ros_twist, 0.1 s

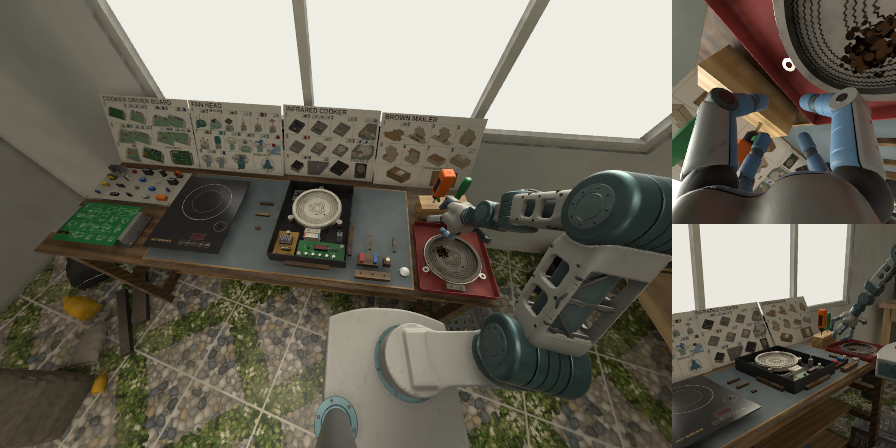R 522 -202 93, 57 5 -82, -7 100 1, 63, tips 0 -41 158, 41 0 157, 0 41 158, -41 0 158. Base. Head 3 55. Camera 12 166 761, 57 3 -82, 5 -100 0

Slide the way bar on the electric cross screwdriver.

twist: {linear: {x: 0.003, y: -0.008, z: -0.001}, angular: {x: 0.00, y: 0.00, z: 0.00}}
gripper: {position: 0.064}
thumb: {thumb_x: 0.000, thumb_y: 0.000, thumb_z: 0.000}
index: {index_x: 0.000, index_y: 0.000, index_z: 0.000}
middle: {middle_x: 0.000, middle_y: 0.000, middle_z: 0.000}
ring: {ring_x: 0.000, ring_y: 0.000, ring_z: 0.000}
cmd_vel: {linear: {x: 0.000, y: 0.000}, angular: {z: 0.00}}
head: {pan: 0.00, tilt: 0.00}
